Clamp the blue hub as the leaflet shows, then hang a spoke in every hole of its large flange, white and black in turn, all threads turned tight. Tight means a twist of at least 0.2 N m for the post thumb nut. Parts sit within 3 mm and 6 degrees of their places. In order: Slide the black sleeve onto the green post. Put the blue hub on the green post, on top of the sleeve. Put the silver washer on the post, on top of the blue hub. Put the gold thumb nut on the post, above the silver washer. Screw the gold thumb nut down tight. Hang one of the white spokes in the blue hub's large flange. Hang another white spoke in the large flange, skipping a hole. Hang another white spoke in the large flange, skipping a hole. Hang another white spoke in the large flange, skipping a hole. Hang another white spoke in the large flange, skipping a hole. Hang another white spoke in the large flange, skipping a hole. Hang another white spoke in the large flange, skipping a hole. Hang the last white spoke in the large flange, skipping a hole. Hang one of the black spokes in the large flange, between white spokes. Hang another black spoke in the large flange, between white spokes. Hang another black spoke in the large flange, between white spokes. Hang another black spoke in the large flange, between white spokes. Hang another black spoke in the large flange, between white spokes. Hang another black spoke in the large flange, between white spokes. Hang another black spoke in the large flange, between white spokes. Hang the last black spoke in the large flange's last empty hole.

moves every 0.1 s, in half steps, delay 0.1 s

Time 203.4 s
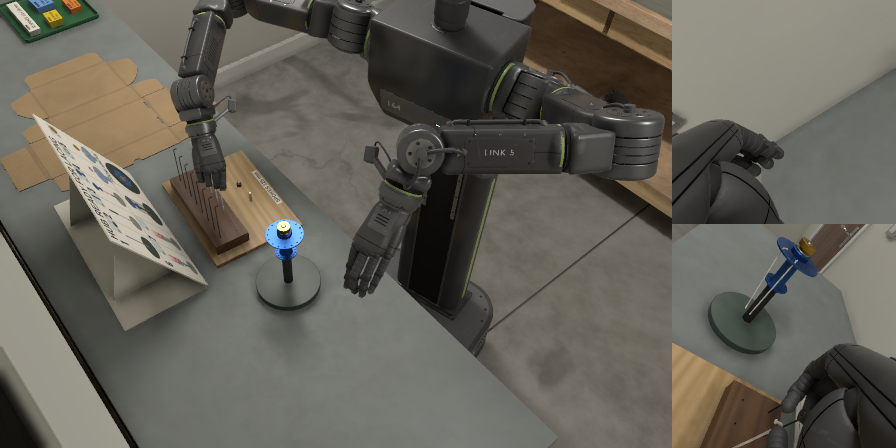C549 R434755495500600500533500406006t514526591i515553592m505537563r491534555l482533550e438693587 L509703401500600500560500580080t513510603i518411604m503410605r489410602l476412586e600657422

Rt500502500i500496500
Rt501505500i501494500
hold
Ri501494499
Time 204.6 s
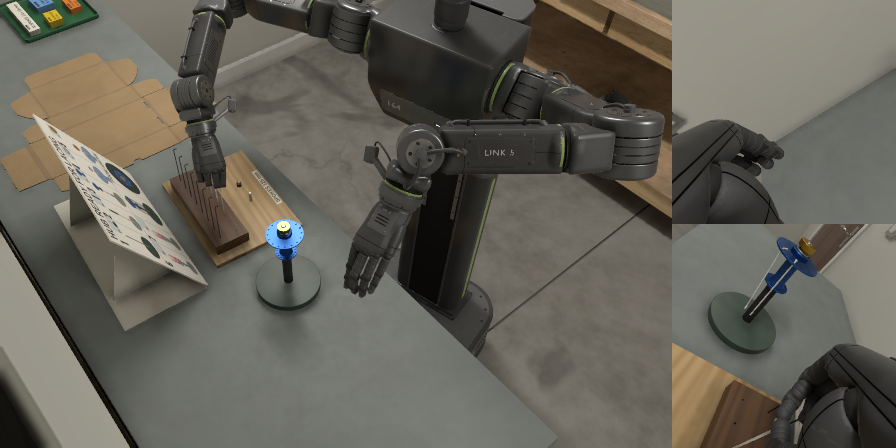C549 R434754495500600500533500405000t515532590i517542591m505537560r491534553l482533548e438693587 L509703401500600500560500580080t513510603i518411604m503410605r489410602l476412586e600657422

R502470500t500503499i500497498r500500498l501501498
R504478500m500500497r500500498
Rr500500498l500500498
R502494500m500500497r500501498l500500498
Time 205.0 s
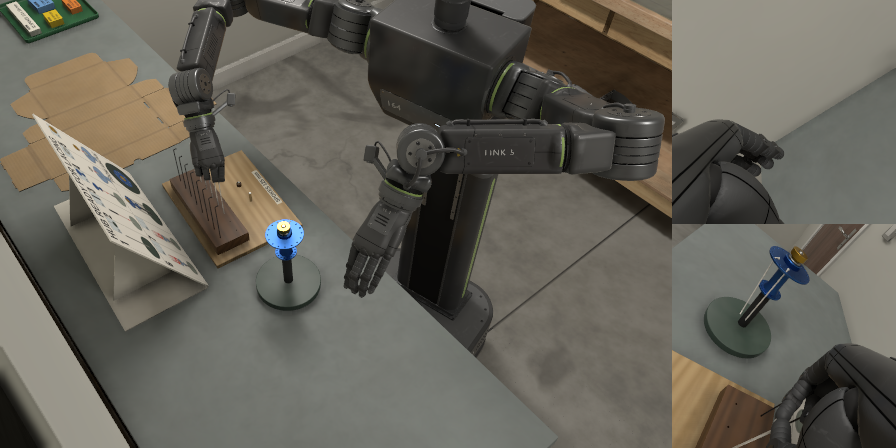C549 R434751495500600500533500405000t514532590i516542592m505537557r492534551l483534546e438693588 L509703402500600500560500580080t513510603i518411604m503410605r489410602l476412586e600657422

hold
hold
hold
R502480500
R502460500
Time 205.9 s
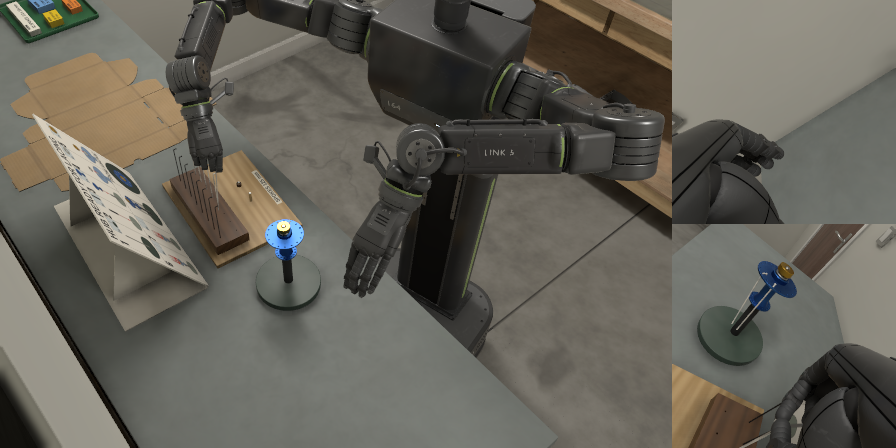C549 R434740495500600500533500405000t514532590i516542591m505537555r492535550l482534544e439692589 L509703401500600500560500580080t513510603i518411604m503410605r489410602l476412586e600657422

R517376481500508500500t501505498i501495497m500500499l500501499
R534384457502514500500t501506497i501494496m500501498r500501498
R554410430502524500500t501507497
R569434408500532500500t501508496i501493495e475438421
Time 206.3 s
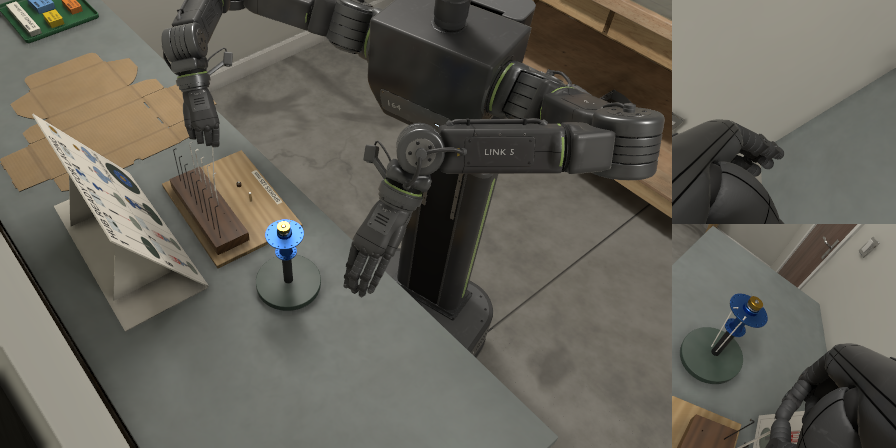C549 R436720491500600500528500404000t515532590i517542591m505538553r492536548l482535544e436687584 L509702402500600500560500580080t513510603i518411604m503410605r489410602l476412586e600657422

R578450395498536500500t501506497i499494496
R582458393498538500500t501503498i499496498m500500501
R584460391498538500500m500499502r500500501l500500501
R584464393498538500500m500499503r500499502l500500502e502420376
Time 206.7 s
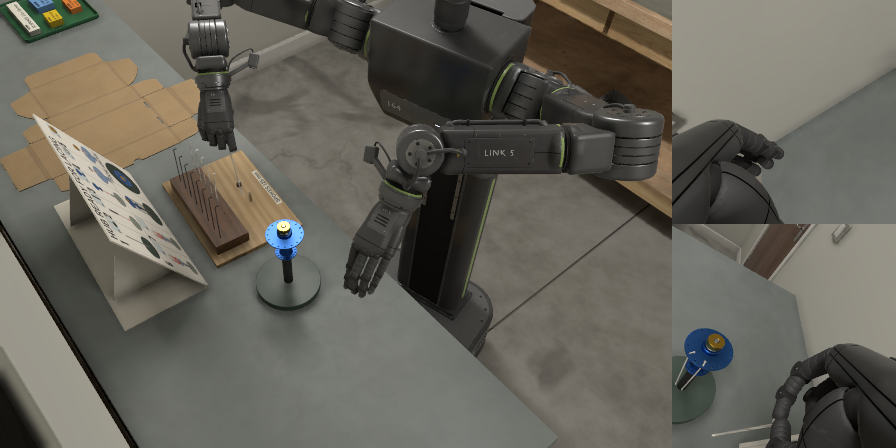C549 R449711474500600501507501400000t514532590i518542591m505538553r492536548l482535543e433675567 L509703401500600500560500580080t513510603i518411604m503410605r489410602l476412586e600657422

R580476399498536500500t502504498l500499502e512424378
R569494410498532500500t502505497
R546516440498522500500
R525532471t502507497i501495497m500500499l500500499
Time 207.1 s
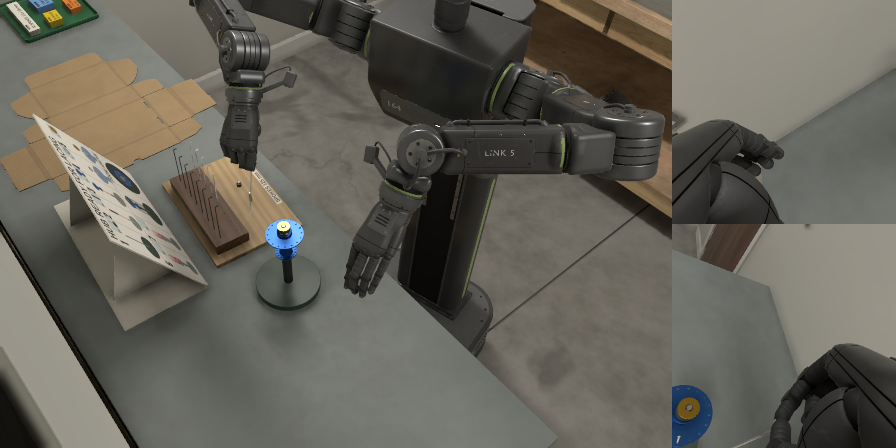C549 R460708458500600501489501401000t514532590i516542591m505537556r492535550l482534545e435665552 L509703401500600500560500580080t513510603i518411604m503410605r489410602l476412586e600657422

R508530492i501494496r500501499
Rt502506497i501495496m500501498r500501498l501501499
Rt501504498i499497498
R502502502498500500500i499497498
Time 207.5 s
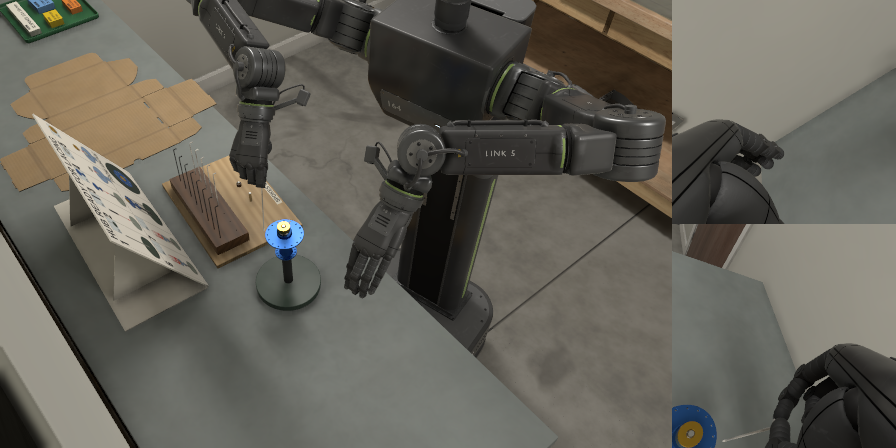C549 R463712454500600501484501401000t515532591i518542591m505537555r492535549l482534544e435664546 L509703401500600500560500580080t513510603i518411604m503410605r489410602l476412586e600657422

R502500502
Rm500499501
hold
hold
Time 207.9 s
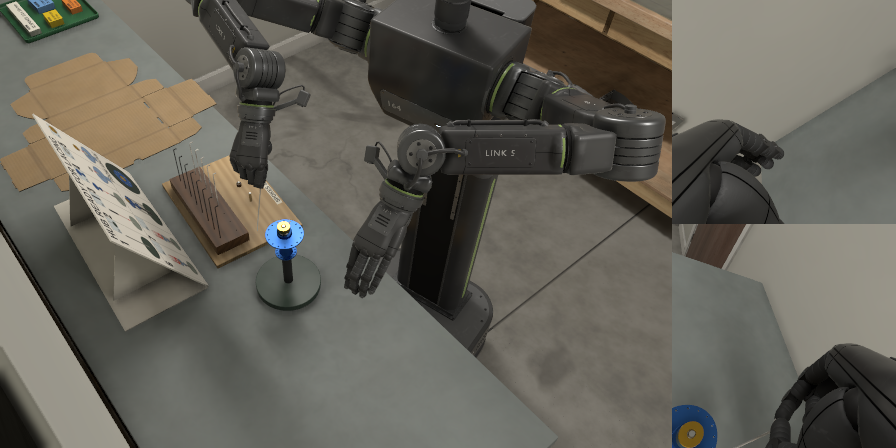C549 R463712455500600500484500401000t515532590i516542592m505537555r492536548l482535544e435665547 L509703401500600500560500580080t513510603i518411604m503410605r489410602l476412586e600657422

hold
hold
hold
R500498502
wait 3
R510504508
R518508515
R525512521
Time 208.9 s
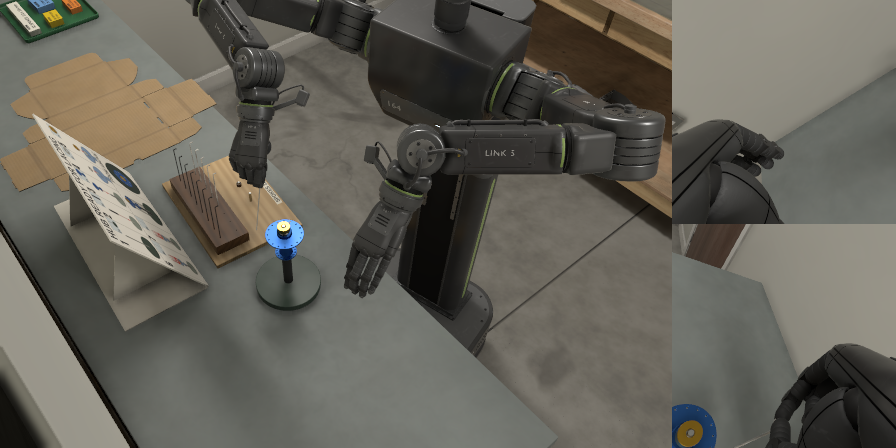C549 R463712455500600500484500401000t515532590i516542592m505537555r492536548l482535544e435665547 L509703401500600500560500580080t513510603i518411604m503410605r489410602l476412586e600657422

R529514523
R525514519
R518514513
R510514506
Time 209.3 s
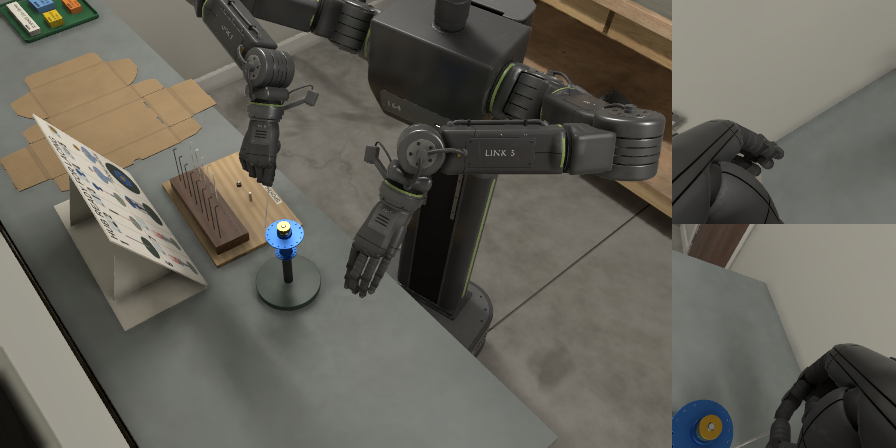C549 R467715458500600500484500401000t515532590i516542592m505537555r492536548l482535544e435666548 L509702401500600500560500580080t513510603i518411604m503410605r489410602l476412586e600657422

R504514502
R498510500
R494506496
R490502494
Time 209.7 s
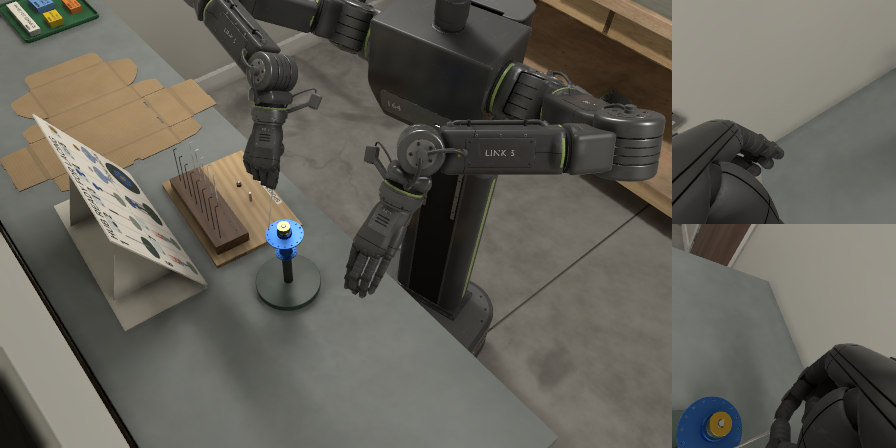C549 R468717458500600500484500401000t515532590i516542592m505537555r492536548l482535544e434666547 L509703401500600500560500580080t513510603i518411604m503410605r489410602l476412586e600657422

R488502492e502496494
R490500494
hold
hold
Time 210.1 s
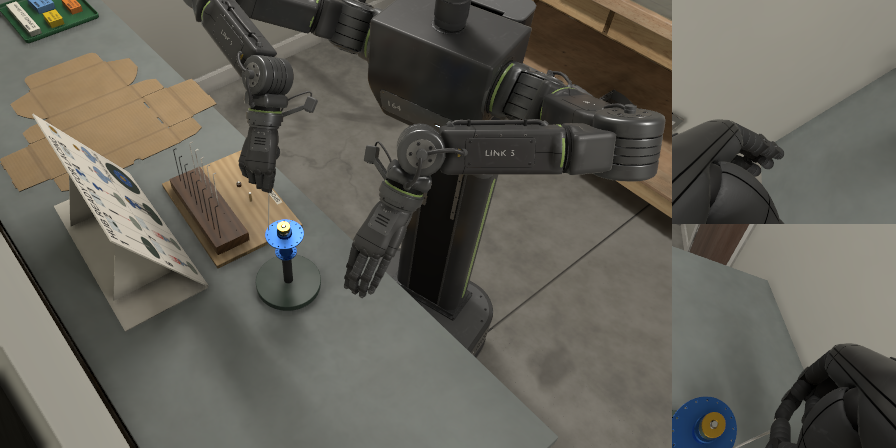C549 R466718457500600500484500401000t515532590i516542592m505537555r492536548l482535544e434666547 L509703401500600500560500580080t513510603i518411604m503410605r489410602l476412586e600657422

hold
R500522500504506500500t502505498i501496497r500500501
R496548496510512498500t503508496i502492495
R492580492516522497500t503511494i502490493m500501499r499500500
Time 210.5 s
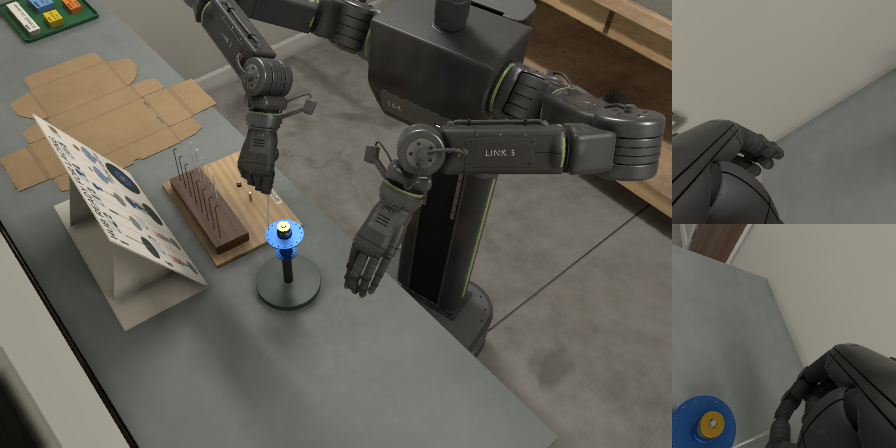C549 R465721456500600502481502402000t515533590i516542592m505537555r492536549l482535544e434667545 L509702402500600500560500580080t513510603i518411604m503410605r489410602l476412586e600657422

R490600490522530495500l500500499
R490608492520532495500t503512493i503489492m500501499r500501498e502528436
R494604496514528496500t503514492i503487490m500500499e502530446
R498584500t504516490i504485488
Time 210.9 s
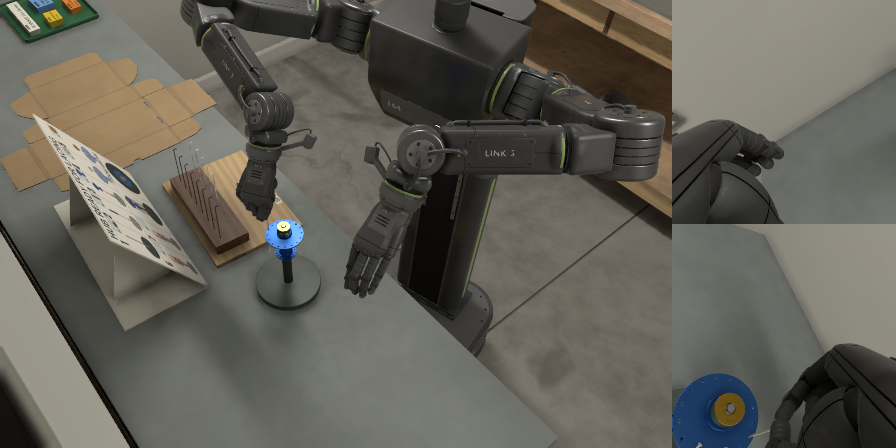C549 R464738455505599513465514407000t515533590i516542592m505538554r492536547l482535543e434671536 L509703401500600500560500580080t513510603i518411604m503410605r489410602l476412586e600657422

R500560502502508500500t503513492i503488491
R500532504t501505498i501496498
R500512504t500499500i500501500m500500501
R502500502t500498500
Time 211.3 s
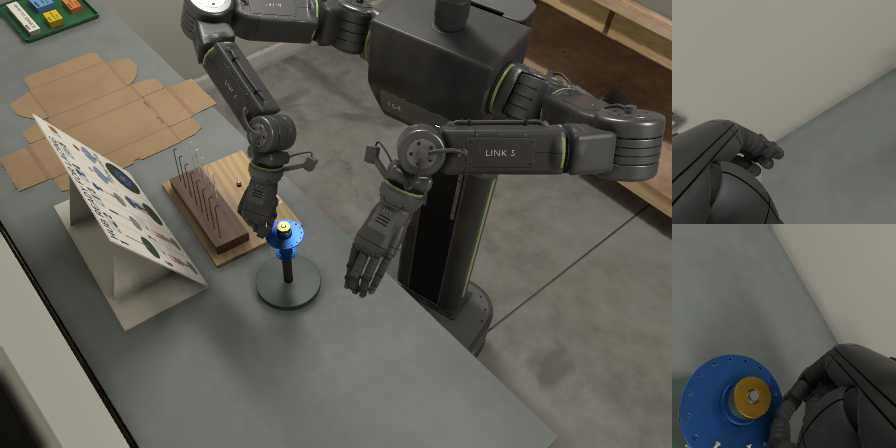C549 R464746455506599514462515409000t515533591i516542592m505538553r492536547l482535543e434674533 L509702401500600500560500580080t513510603i518411604m503410605r489410602l476412586e600657422

R500492504t500497500i499502500
R496474510498496500500t500496500i499505500m500500501r500499501l500500501
R487458522498490500500t500494500i499509500m500498503r500500503l500500502
R472464543496482502500t500496500m500500503r500499504l500499502
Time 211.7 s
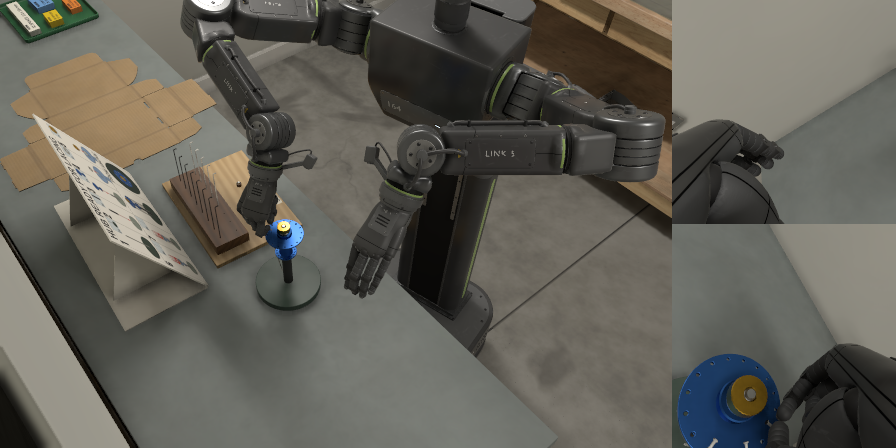C549 R463743456505599514464515408002t515528591i515548592m505537555r492536548l482535544e434673536 L509703401500600500560500580080t513510603i518411604m503410605r489410602l476412586e600658422

R460482563496474502500t500498500m500498504l500498505
R451500572494470502500m500500505r500497504e484522606
R451510572494468502500m500500505r500498503e490526606
R452514570494470502500r500499503
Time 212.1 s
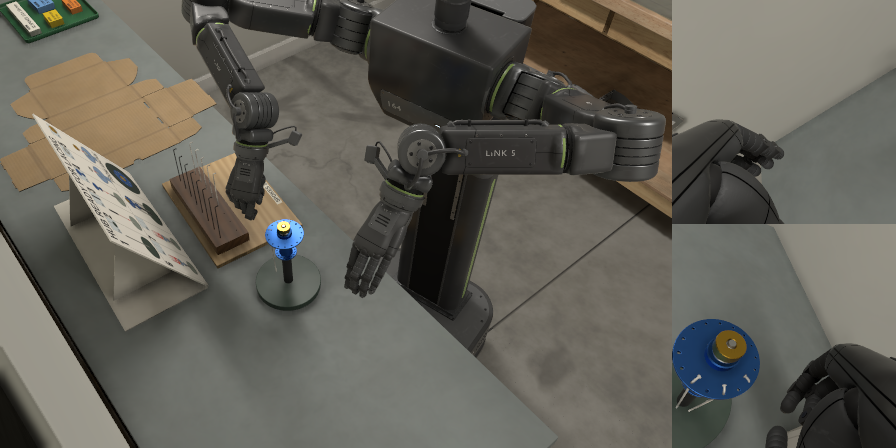C549 R455741467502599511479511403006t515526591i515552592m505536561r492533553l482533549e431676553 L509702401500600500560500580080t513510603i518411604m503410605r489410602l476412586e600657422

R456514569494470500500l501500501
R456512567494470500500
R456512567496470500500r500500501
R454514568496470502500
